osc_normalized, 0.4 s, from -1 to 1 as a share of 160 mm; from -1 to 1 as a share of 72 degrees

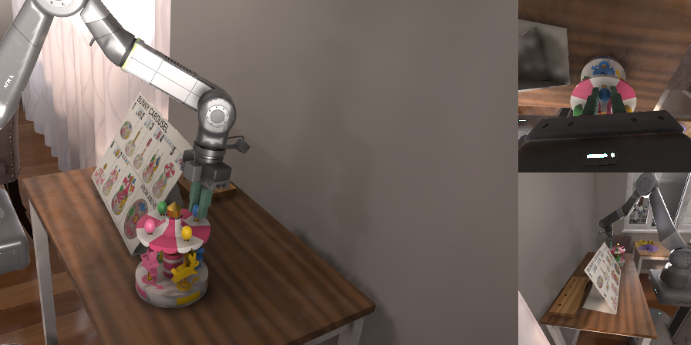R 483 -328 982, -14 -2 -99, 16 -99 0, 20. Base. Camera 10 -1172 1570, 53 72 -45, 83 -55 10

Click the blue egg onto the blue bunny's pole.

[0.000, -0.001, -0.039, 0.000, 0.000, 0.000, 0.99, 0.000, 0.000, 0.000]
